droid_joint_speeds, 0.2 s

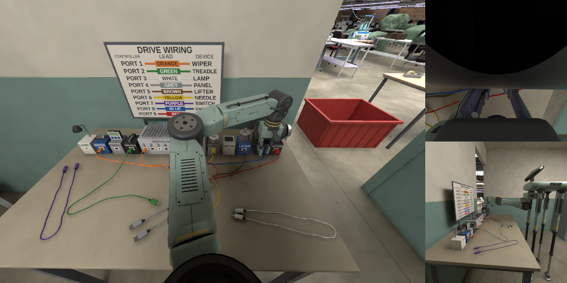R joints -18 101 90 83 -100 -91 -66, 756 -240 60, 1 0 -100, 0 -100 0, 22. Torso joints 603. Base. Head 0 40. Camera 241 0 542, 77 0 -64, 0 -100 0

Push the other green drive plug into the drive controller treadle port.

[0.00, 0.06, -0.08, -0.02, -0.05, -0.08, 0.00, 0.82, 0.000, 0.000, 0.000, 0.00, 0.00, 0.00]
